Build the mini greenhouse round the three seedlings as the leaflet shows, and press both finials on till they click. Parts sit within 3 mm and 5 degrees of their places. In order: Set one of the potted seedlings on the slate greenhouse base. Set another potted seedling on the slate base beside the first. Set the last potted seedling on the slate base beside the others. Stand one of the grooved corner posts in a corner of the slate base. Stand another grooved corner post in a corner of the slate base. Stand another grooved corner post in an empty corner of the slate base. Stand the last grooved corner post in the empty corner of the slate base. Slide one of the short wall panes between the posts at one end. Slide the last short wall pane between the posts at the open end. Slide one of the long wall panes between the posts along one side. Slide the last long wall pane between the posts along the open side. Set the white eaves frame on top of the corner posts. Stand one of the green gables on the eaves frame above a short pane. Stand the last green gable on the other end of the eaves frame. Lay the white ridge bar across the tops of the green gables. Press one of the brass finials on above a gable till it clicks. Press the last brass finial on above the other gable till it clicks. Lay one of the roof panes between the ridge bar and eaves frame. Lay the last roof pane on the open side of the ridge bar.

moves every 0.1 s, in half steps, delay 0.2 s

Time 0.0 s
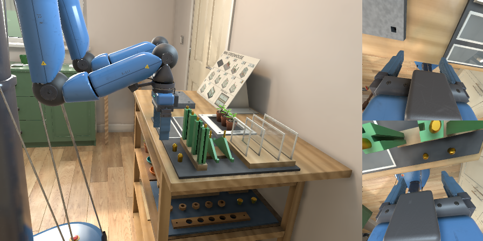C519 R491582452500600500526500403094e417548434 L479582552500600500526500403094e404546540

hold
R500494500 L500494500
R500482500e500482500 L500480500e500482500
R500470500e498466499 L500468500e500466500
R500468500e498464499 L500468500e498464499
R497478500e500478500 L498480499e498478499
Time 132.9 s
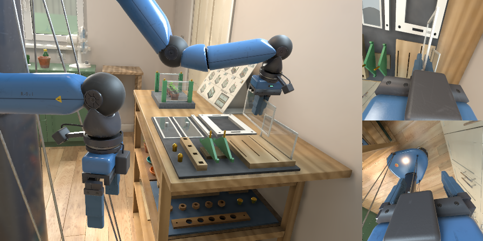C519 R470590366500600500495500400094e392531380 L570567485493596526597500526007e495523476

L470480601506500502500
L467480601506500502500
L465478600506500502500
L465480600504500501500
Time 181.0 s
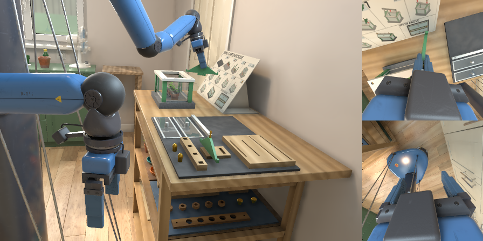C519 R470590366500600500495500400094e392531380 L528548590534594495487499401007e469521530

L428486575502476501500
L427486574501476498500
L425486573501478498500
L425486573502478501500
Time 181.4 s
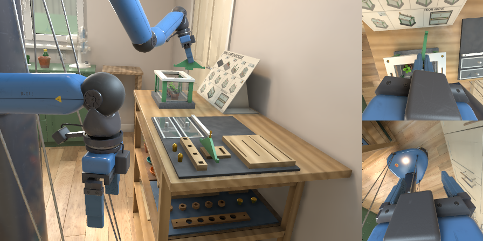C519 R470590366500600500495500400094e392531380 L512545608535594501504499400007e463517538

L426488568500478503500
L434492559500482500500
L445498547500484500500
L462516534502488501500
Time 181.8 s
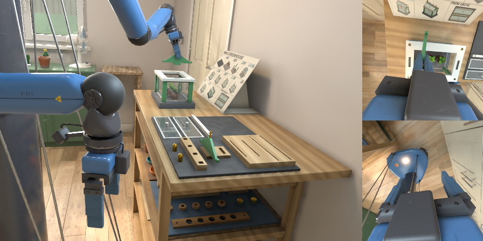C519 R470590366500600500495500400094e392531380 L497543623534594506520499402007e457512546

L477532520502494501500
L489536509
L497530503
L501518498
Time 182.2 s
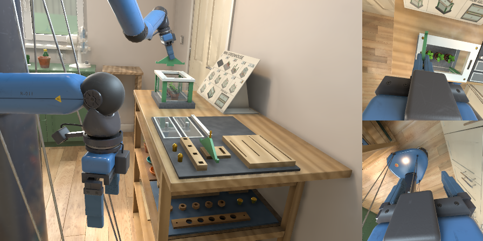C519 R470590366500600500495500400094e392531380 L491548628533594508525500403007e454511547

L501508498
L500502500
hold
L500500500
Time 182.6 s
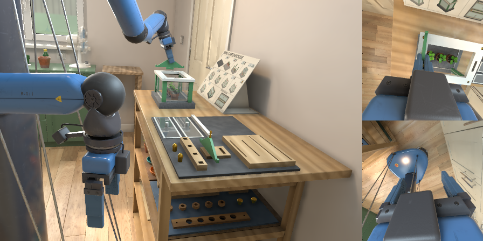C519 R470590366500600500495500400094e392531380 L491551628533594509525500403007e454511547

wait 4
L498500499
L498504499501498498500
L498508499
L498508499
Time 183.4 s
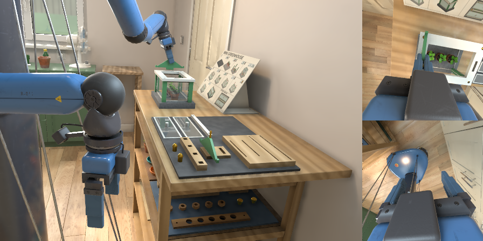C519 R470590366500600500495500400094e392531380 L491552628533594509526500403007e454512547

L500508500
L500508500
L500508500
L500508500
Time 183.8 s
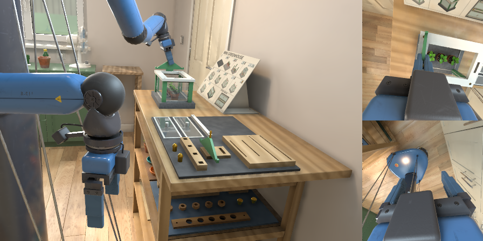C519 R470590366500600500495500400094e392531380 L491554628534594509526500403007e454512546

L500508500
L498508499502500501500
L498506499
hold
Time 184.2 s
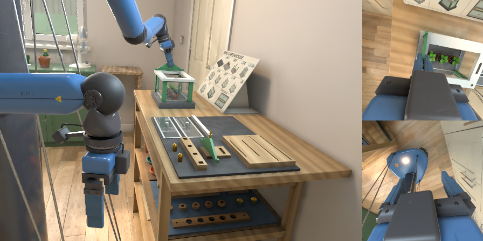C519 R470590366500600500495500400094e392531380 L491556628533594510526501403007e454513546

hold
L500502500500500500515
hold
hold
hold
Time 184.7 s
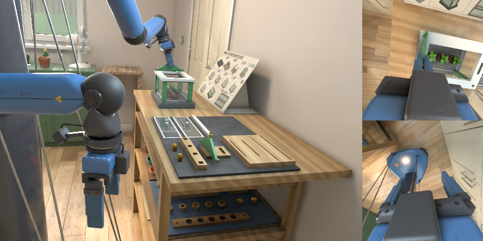C519 R470590366500600500495500400094e392531380 L491556628533594510526501403007e454513546

L500498500
hold
hold
hold
L498488499
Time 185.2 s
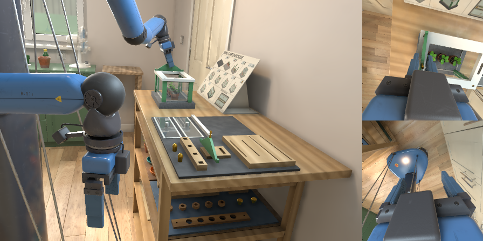C519 R470590366500600500495500400094e392531380 L491556628533594510526501403022e454513545

L496474499
L493460499
L491452498
L493446496
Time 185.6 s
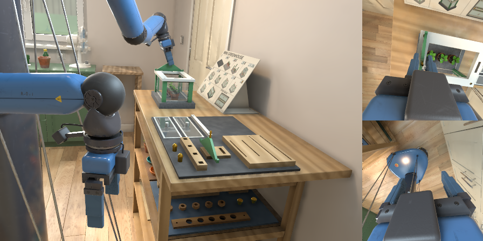C519 R470590366500600500495500400094e392531380 L490551628533594510526501403022e454512546

L495444496498500499503
L504446493498502499500
L513454485500506500500
L532474470501510498500
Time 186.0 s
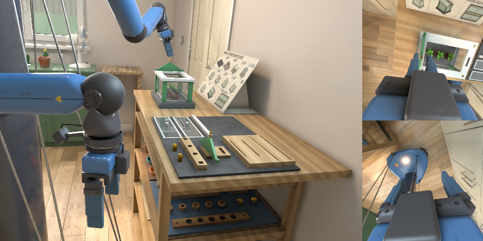C519 R470590366500600500495500400094e392531380 L489539627533594510525501403022e454510548

L547494456500514497500
L561508439498518496500
L571512429500520494500
L573514423501522496500
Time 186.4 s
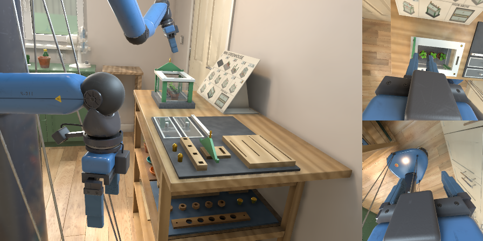C519 R470590366500600500495500400094e392531380 L498536618536593506515501401025e457514544

L573514423501524496500
L571514422500524494500
L568516419498524493500
L567516418498526493500
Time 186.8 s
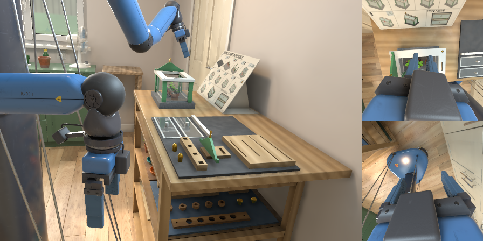C519 R470590366500600500495500400094e392531380 L514540600540592500498501400025e462521534

L565516416500526494500
L564516415500524494500
L562516414497524495500
L558516410497526495500
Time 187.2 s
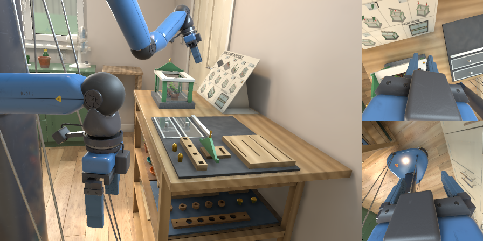C519 R470590366500600500495500400094e392531380 L528543581543590492479501402025e466526525

L554516409498526493500
L548518406497526495500
L544518405497526495500
L536520401497526495500
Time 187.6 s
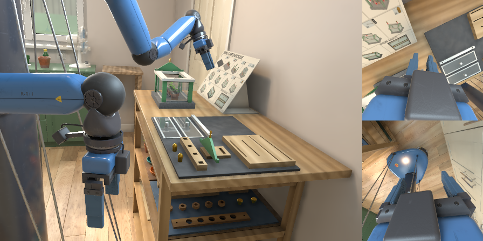C519 R470590366500600500495500400094e392531380 L540547561544588482460500408025e468530516

L529520398497526495500
L519520394497526495500
L510520394497526495500
L502522395495526496500
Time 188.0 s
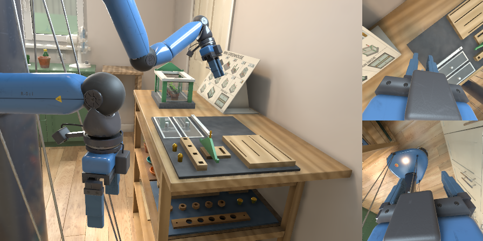C519 R470590366500600500495500400094e392531380 L546552538542586471443501418025e467534506

L496522395494526495500
L492522394494526495500
L489522394495524496500
L486522395495524496500
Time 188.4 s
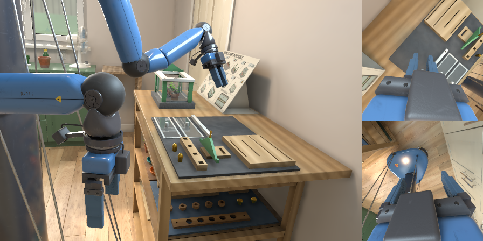C519 R470590366500600500495500400094e392531380 L545557514539583460428500431025e461538496

L485522396495524496500
L482522396494524498500
L479522396494524498500
L475522398494524498500
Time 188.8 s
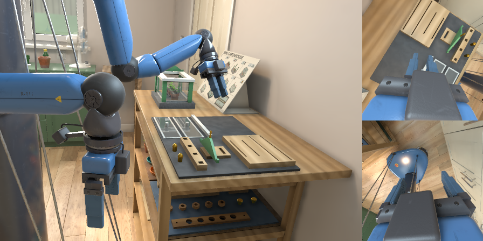C519 R470590366500600500495500400094e392531380 L541562491532581451416500445025e454541487

L474522397494524498500
L475522398494524498500
L474520402496522499500
L475518414496520499500
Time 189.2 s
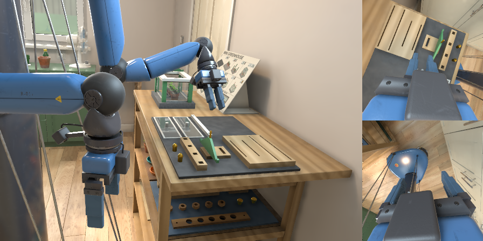C519 R470590366500600500495500400094e392531380 L535567468524579443408500461025e447542482

L478516428496516499500
L484512449496512499500
L491506468498508499500
L495502485
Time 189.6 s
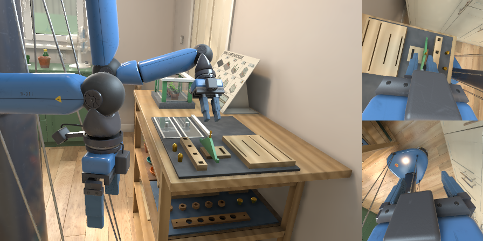C519 R470590366500600500495500400094e392531380 L530570452517577438404500473025e442542481

hold
hold
hold
hold
hold
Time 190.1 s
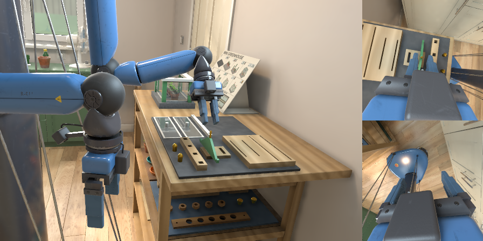C519 R470590366500600500495500400094e392531380 L529571451517577438403500475025e442542480

hold
L501508498
L502520494497500500500
L504530490
L503538487
L503542484
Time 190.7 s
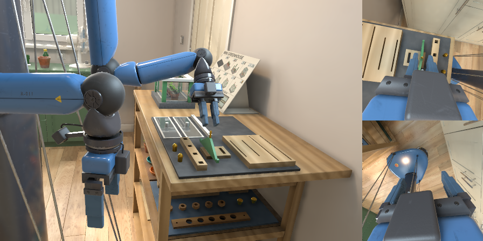C519 R470590366500600500495500400094e392531380 L530574450516576437403500474025e441542480

L503542484
L502534489
L504522493
L501510496
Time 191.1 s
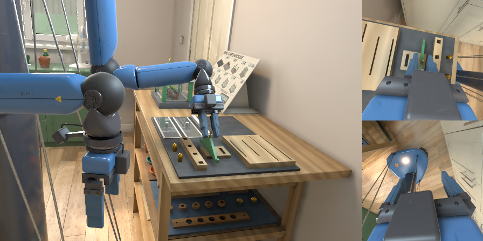C519 R470590366500600500495500400094e392531380 L530583446516576437403500475025e441542480

hold
hold
L500500500500500500475
hold
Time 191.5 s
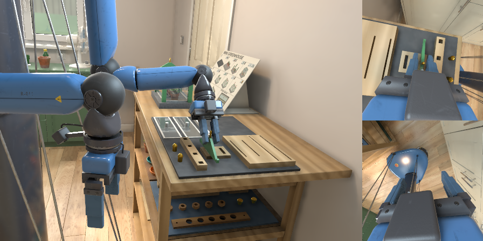C519 R470590366500600500495500400094e392531380 L531585446517576437403500474025e441542480

hold
hold
hold
hold
hold
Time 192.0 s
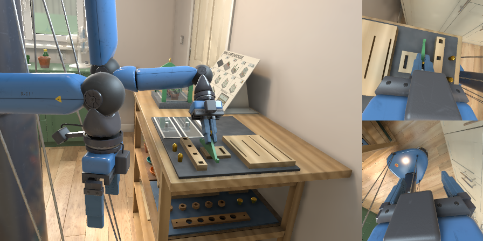C519 R470590366500600500495500400094e392531380 L531585446517576437403500474009e441542480

hold
L500488500
L499472502
L499454504500498500500
L499444507
L496450520500494500500
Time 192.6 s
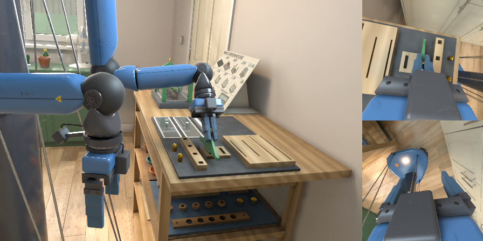C519 R470590366500600500495500400094e392531380 L531581446517576437403500474009e441542480

L494462537500486500500
L490472557500480500500
L485474575500474500500
L483472589500470500500
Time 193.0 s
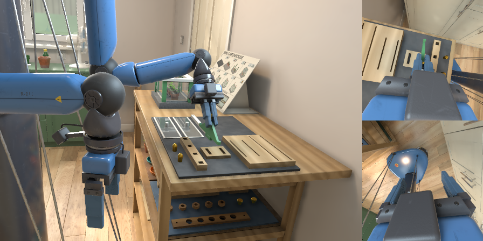C519 R470590366500600500495500400094e392531380 L530571452522576439406500467009e438542480

L479470596500468500500
L479470599500466500500
L479470599502466501500
L481470600502466501500
